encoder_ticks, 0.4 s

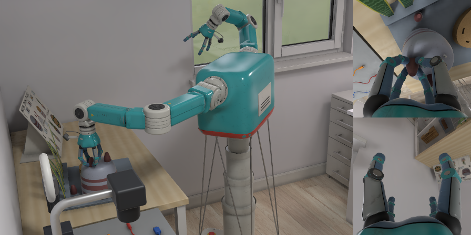R joints 97 91 -35 139 105 -98 30, 329 -278 434, 64 1 -76, 53 72 46, 126, tips 0 -73 123, 72 0 123, 0 72 123, -72 0 123. L joints 14 91 -11 86 91 -91 156, 372 623 158, 1 1 -100, 91 -40 1, 21, tips 0 18 122, 17 0 122, 0 -17 123, -18 0 122. Torso joints 438. Base. Camera -674 1853 920, 44 -82 -35, -89 -46 -5
3149,3087,1648,3634,3245,935,2385,126,0,-73,123,72,0,123,0,72,123,-72,0,123,2212,3081,1924,3024,3080,1014,3823,21,0,18,122,17,0,122,0,-17,123,-18,0,122,438,0,0,2048

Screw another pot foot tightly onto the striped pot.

3150,3085,1647,3633,3244,934,2385,126,0,-73,123,72,0,123,0,72,123,-72,0,123,2215,3076,1920,3021,3076,1015,3821,4,0,2,114,-7,0,108,0,7,108,6,0,108,438,0,0,2048
